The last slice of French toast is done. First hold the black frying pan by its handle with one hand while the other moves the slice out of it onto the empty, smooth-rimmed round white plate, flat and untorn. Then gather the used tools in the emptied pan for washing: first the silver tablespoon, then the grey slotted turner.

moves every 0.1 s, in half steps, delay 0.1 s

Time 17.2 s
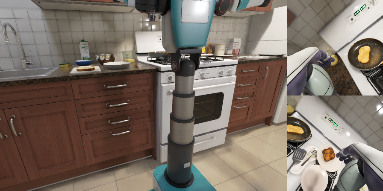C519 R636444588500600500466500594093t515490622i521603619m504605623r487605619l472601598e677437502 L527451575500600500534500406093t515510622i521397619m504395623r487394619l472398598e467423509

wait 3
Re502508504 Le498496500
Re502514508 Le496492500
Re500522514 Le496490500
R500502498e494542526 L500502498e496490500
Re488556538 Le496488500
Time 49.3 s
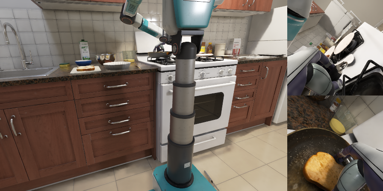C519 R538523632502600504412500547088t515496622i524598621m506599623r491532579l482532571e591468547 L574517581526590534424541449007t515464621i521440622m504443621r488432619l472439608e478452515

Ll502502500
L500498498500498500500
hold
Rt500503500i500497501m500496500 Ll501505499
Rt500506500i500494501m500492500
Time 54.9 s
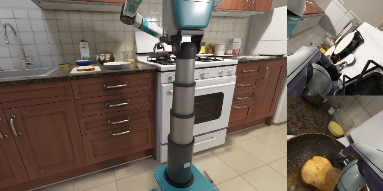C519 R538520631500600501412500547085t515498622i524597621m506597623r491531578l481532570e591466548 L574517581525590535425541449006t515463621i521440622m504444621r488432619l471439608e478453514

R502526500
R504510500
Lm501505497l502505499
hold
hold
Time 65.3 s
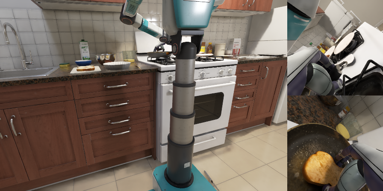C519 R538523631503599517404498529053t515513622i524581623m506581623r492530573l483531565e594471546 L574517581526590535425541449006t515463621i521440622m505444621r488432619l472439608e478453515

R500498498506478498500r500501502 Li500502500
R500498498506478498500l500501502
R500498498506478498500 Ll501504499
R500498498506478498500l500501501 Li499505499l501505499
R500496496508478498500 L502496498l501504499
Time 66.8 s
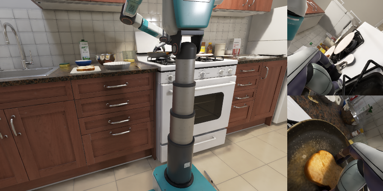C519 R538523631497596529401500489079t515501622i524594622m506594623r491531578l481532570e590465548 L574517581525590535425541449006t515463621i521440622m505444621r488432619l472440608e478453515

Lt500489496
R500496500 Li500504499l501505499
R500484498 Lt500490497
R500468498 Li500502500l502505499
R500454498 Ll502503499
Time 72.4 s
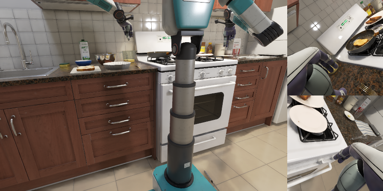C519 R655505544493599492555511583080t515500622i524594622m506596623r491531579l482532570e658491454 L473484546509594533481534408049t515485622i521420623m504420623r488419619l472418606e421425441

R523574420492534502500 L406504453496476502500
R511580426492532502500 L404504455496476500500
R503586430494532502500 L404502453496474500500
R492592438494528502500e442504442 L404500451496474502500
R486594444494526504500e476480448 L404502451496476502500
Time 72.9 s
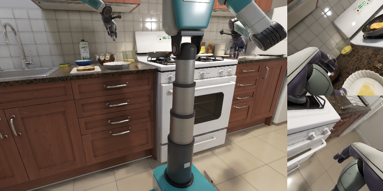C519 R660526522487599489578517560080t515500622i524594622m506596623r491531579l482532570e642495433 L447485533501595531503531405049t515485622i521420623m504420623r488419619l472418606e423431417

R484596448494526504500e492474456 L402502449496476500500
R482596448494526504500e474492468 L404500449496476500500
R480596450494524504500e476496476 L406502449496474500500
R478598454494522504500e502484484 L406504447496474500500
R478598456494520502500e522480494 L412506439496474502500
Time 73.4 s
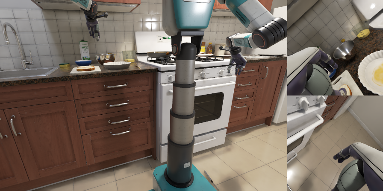C519 R655552508481597487589523538080t515500622i524594622m506596623r491531579l482532570e635492421 L420486519494596528525528407049t515485622i521420623m504420623r488419619l472418606e428438401

R476600458496518502500e526486502 L420506431498474502500
R474600462496516502500e504504508 L429510423498472500500
R472600466496514502500e496514516 L437514416498472500500
R468600472498512504500e488522520 L447516410498472500500
R468600474498510502500e494526526 L459518404498472500500
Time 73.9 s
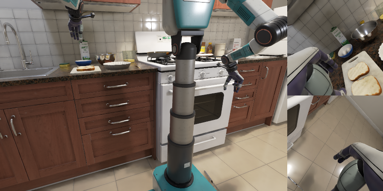C519 R648580497476596486594526522080t515500622i524594622m506596623r491531579l482532570e638491423 L399488499488596523547526416049t515485622i521420623m504420623r488419619l472418606e437443387

R468598476498510502500e486530530 L467518400498474500500
R470594478498508502500e482532532 L471520398498474500500
R472582480498506502500e488526534 L473520398498474500500
R478568484498506500500e488524530 L473522398500474500500
R488540490 L473520400500474500500
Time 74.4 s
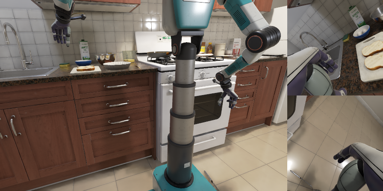C519 R640606490473595486595529514080t515500622i524594622m506596623r491531579l482532570e635498431 L390494471483597518567525430049t515485622i521420623m504420623r488419619l472418606e452449372

R494514496 L473520398498474500500
L473520398498474500500
L475522396500474500500e550508472
L475520402500474500500e544504476
L473520406498474500500e532482478
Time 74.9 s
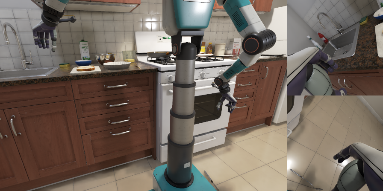C519 R638611488473595486595528512080t515500622i524594622m506596623r491531579l482532570e633501433 L382500440479597513583525451049t515485622i521420623m504420623r488419619l472418606e469451361

L477516416498478500500e520468482
L482514432500482500500e512470488
L490508460500490500500e506484494
L496502486
hold
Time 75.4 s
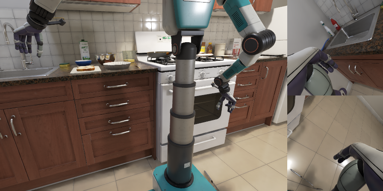C519 R638611489473595486595528512080t515500622i524594622m506596623r491531579l482532570e633501433 L377504423477597509590524464049t515485622i521420623m504420623r488419619l472418606e472445359

L500498502
hold
hold
hold
R498500498 L500502502
hold
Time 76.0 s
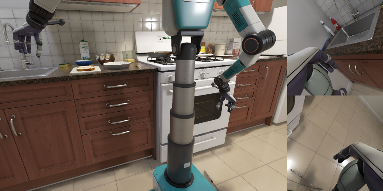C519 R638611489473595486595528512080t515500622i524594622m506596623r491531579l482532570e633501433 L377504423477597509590524464049t515485622i521420623m504420623r488419619l472418606e472445359

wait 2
R500500500i500501500
Rt500499500i499502499m500501500r500501502
Rt500495500i498505498m499504500r499505518l499503510
Rt500492500i498507498m499507500r496531539l495518527
Rt500492500i498507498m498508500r496557539l490546533
Rr497565521l491559519
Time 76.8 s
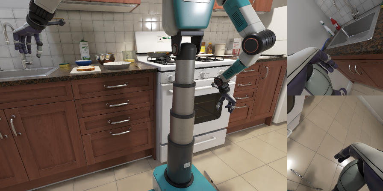C519 R638611489473595486595528512092t515494622i522600620m505601623r489547609l479541590e633501433 L377504423477597509590524464049t515485622i521420623m504420623r488419619l472418606e472445359

Rr500544504l494550502
Rr501518498
Rr500508498l500511495
R500500498
R500504500e492506498 L502504498
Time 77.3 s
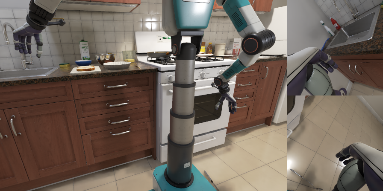C519 R638611489473595486595528512093t515490622i521603619m504605623r487604620l471600599e633501433 L377504423477597509590524464049t515485622i521420623m504420623r488419619l472418606e472445358

R500512502l500501499e484514496 L500512504e494498500
R500518500r500501499e482524494 L500518504e490498502
R500524498e482530492 L500524502e492506502
R500530498r501500500e482536494 L500530500e494516502
R500538500e482540496 L500536500e496522502
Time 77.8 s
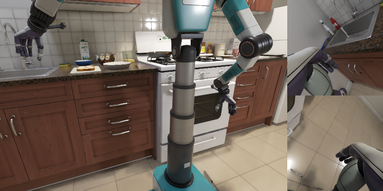C519 R638616489473595486595529512093t515490622i521603619m504605623r487606619l471601599e628508431 L377509423477597509590524464049t515485622i521420623m504420623r488419619l472418606e471447359

R500544500r500499500e482544498 L500542496e498526502
R500548500e482548502 L500548496e498532502
R500550500e482548504 L500552498e496536504
R500544500e486544500 L502546500e496534504
R502542498e488542498 L500542500e498532504
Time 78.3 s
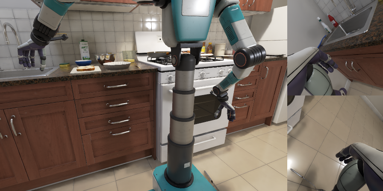C519 R638628489473595486595529512093t515490622i521603619m504605623r487605619l471601598e624518432 L377520423477597509590524464049t515485622i521420623m504420623r488419619l472418606e470454360

R502540498e488542498 L500538500e498532504
R500540500e488542500 L500540500e498532504
R500538500e492540500 L500536500e498530504
R500540500e492540500 L502538500e498532504
R500542500e490542502 L502542500e498534504
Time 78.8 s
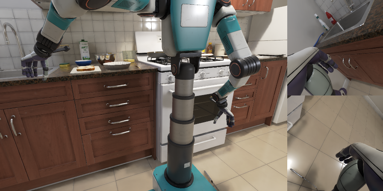C519 R638639488473595486595528512093t515490622i521603619m504605623r487605619l471601598e621529432 L377532423477597509590524464049t515485622i521420623m504420623r488419619l472418606e469462361

R500540500e490542500 L500542500e498534504
R500540500e490542500 L500540500e498534504
R500540500e490542500 L500538500e500534504
R500538500e492540500 L500538500e500534504
R500540498e492540502 L500542500e498534506
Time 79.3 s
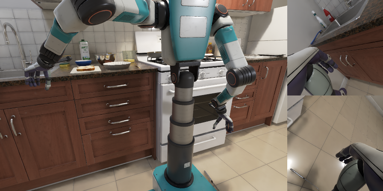C519 R638651488473595486595528512093t515490622i521603619m504605623r487605619l471601598e618543432 L377544423477597509590524464049t515485622i521420623m504420623r488419619l472418606e469474362

R500542498e490540504 L500542498e498534506
R500538500e492538502 L500536498e500530506
R500534502e492538502 L500534500e502530504
R500536500e492538502 L502536498e500532506
R500538500e492540504 L500540498e500532506
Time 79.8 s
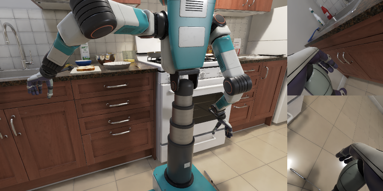C519 R638661488473595486595528512093t515490622i521603619m504605623r487605619l471601598e616551432 L377553423477597509590524464049t515485622i521420623m504420623r488419619l472418606e469480363

R500538500e492540504 L500540500498500500500e500532506
R500538500e492538502 L500538500e500532506
R500540498e490540504 L500540502e500534508
R500540498e490540504 L500540502e500532508
R500542498e492540504 L500540502e500534508
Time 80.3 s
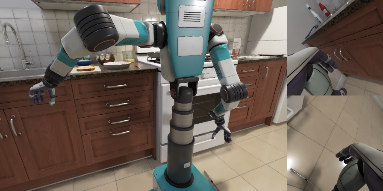C519 R638672488473595486595528512093t515490622i521603619m504605623r487605619l471601598e614562433 L377565423477597508590524464049t515485622i521420623m504420623r488419619l472418606e469489365

R502542500e492542506 L500540500e502534508
R502542500e490542506 L500542500e502534508
R500540500e490540506 L500540500e502534508
R498536500e490538504 L500536500e502530508
R500538500e490538504 L502538500e502530508
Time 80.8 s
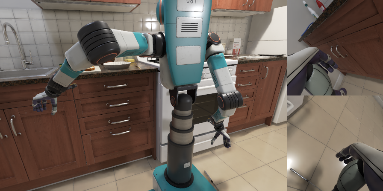C519 R638683488473595486595528512093t515490622i521603619m504605623r487605619l471601598e612573434 L377576423477597508590524464049t515485622i521420623m504420623r488419619l472418606e469499367

R500538500e490538504 L502538498e502530508
R500538500e490538506 L500538500e502532508
R500538500e490538506 L500538500e500532510
R500538500e490538506 L500540500e500532510
R500540500e488538506 L500538500e502532510
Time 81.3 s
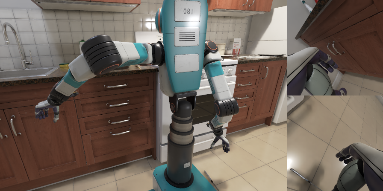C519 R638694488473595486595528512093t515490622i521603619m504605623r487605619l471601598e609583435 L377586423477597508590524464049t515485622i521420623m504420623r488419619l472418606e469507369

R500540500e486540508 L500538500e502532510
R500536500e486538506 L500536500e502530510
R498530502e486536502 L500530498e502524510
R500524502e486530500 L500522498e502518510
R500516502e486522502 L500516500502500500500e502512508
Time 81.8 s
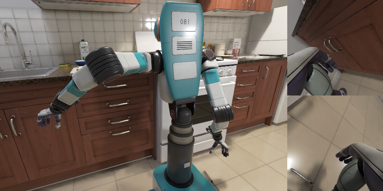C519 R638704488473595486595529512093t515490622i521603619m504605623r487605619l471601598e605595436 L377597423477597508590524464049t515485622i521420623m504420623r488419619l472418606e470516373

R500508502e488514504 L500510500
R500504500e490506504
L502500498
hold
hold
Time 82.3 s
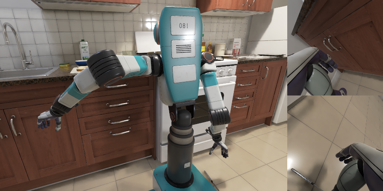C519 R638706489473595486595528512093t515490622i521603619m504605623r487605619l471601598e603596437 L377598422477597509590524464049t515485622i521420623m504420623r488419619l472418606e470517373

hold
hold
Ri501500500r500497501
Ri502500500m501501500r500479503l501490504
Ri502500500m502501500r501446492l504464506 L500500500
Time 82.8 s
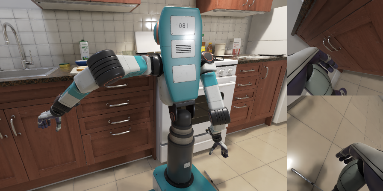C519 R638706489473595486595528512093t515490622i521603619m504605623r487605619l471601598e603596437 L377599423477597509590524464049t515485622i521420623m504420623r488419619l472418606e470517373

Ri502500500r503436470l508441490
Rr504450456l508446472
Rr503478468l507468470
Rr501494484l503490482
Rr500499495l502498495
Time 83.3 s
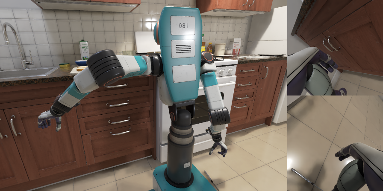C519 R638706489473595486595528512093t515490622i524603619m506605623r491532581l480535578e603596437 L377599423477597509590524464049t515485622i521420623m504420623r488419619l472418606e470517373

R500500500500496502500t500503500i500498501m500497500l502498494
R500500502502482502500t500506500i500495502m500494500e540486490
R502500502502468500500t500509500i500492502m500491500e572476487
R504500500502464502500t500510500i500491503m500489500e584472493 L500500500
R502500502502462502500t500511500i500491502m500489500l501500500e582472501
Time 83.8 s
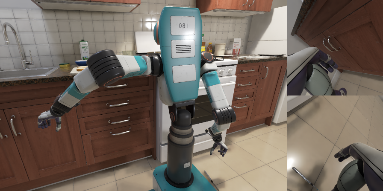C519 R638706489475595484593529524088t515496622i524598621m506600623r491531578l481532571e611594436 L377599423477597509590524464049t515485622i521420623m504420623r488419619l472418606e470517373

R502500502502462502500t500511500i500492502m500489500e582470507
R502502500502462502500t500510500i500492501m500489500e574474513
R504500500502462502500t500508500i500491500m500489500
R502500500502462502500t500506500i500490500m500489500
R502500502502462502500t500505500i500490500m501495500
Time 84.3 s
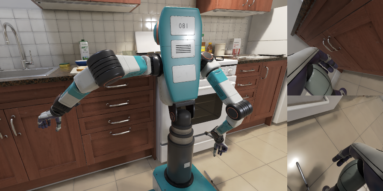C519 R639706489481595477576529559054t515513622i524583623m506581623r491531578l481532571e631586437 L377599423477597509590524464049t515485622i521420623m504420623r488419619l472418606e470517373

R502500502502462502500t500505500i500496500m501496500 L500500500
R502500502502462502500t500499500
R500500504502464502500t500500499i500498500m500496499r500499497l501500498
R502500504502464502500t500498500i500498500m500500499r500500499l501500500
R502500500502462502500t500502500
